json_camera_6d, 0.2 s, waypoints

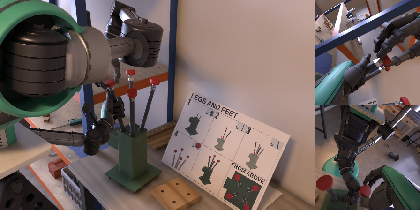R -153 -73 1181, 19 85 48, -86 38 -34, 28, tips 16 25 125, 24 68 125, 6 68 125, -10 40 66, -22 39 59. L -90 -21 1237, 82 -43 37, 53 32 -79, 0, tips 63 -98 78, 23 -43 56, 5 -45 53, -13 -44 53, -28 -41 61. Base. Camera 897, 1 -88 -48
{"right": {"position": [-0.153, -0.073, 1.181], "rotation": [0.472, 0.353, -0.808, -0.861, 0.383, -0.335], "gripper": 0.028, "thumb": [0.016, 0.025, 0.125], "index": [0.024, 0.068, 0.125], "middle": [0.006, 0.068, 0.125], "ring": [-0.010, 0.040, 0.066], "little": [-0.022, 0.039, 0.059]}, "left": {"position": [-0.090, -0.021, 1.237], "rotation": [-0.224, -0.842, -0.491, 0.525, 0.320, -0.789], "gripper": 0.000, "thumb": [0.063, -0.098, 0.078], "index": [0.023, -0.043, 0.056], "middle": [0.005, -0.045, 0.053], "ring": [-0.013, -0.044, 0.053], "little": [-0.028, -0.041, 0.061]}, "base": [0.000, 0.000, 0.000]}

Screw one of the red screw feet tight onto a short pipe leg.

{"right": {"position": [-0.153, -0.073, 1.181], "rotation": [0.547, 0.310, -0.778, -0.815, 0.409, -0.410], "gripper": 0.021, "thumb": [0.016, 0.034, 0.123], "index": [0.023, 0.066, 0.125], "middle": [0.006, 0.066, 0.124], "ring": [-0.010, 0.041, 0.065], "little": [-0.022, 0.039, 0.058]}, "left": {"position": [-0.089, -0.019, 1.236], "rotation": [-0.205, -0.851, -0.483, 0.531, 0.318, -0.785], "gripper": 0.000, "thumb": [0.064, -0.096, 0.080], "index": [0.023, -0.045, 0.056], "middle": [0.005, -0.046, 0.053], "ring": [-0.013, -0.045, 0.051], "little": [-0.028, -0.041, 0.060]}, "base": [0.000, 0.000, 0.000]}
